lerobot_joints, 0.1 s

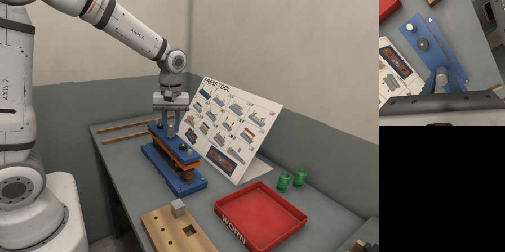R joints -6 8 115 0 58 -57, 482 46 162, 0 0 -100, -89 45 0, 27. Torso joints 410. Base. Camera 187 -529 490, 48 76 -44, 85 -52 4
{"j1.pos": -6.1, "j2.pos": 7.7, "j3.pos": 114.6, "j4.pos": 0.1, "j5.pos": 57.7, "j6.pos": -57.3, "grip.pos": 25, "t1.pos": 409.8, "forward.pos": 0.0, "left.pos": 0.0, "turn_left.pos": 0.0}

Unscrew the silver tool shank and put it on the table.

{"j1.pos": -6.1, "j2.pos": 7.6, "j3.pos": 114.8, "j4.pos": 0.2, "j5.pos": 57.4, "j6.pos": -57.6, "grip.pos": 0, "t1.pos": 409.8, "forward.pos": 0.2, "left.pos": 0.0, "turn_left.pos": 0.0}
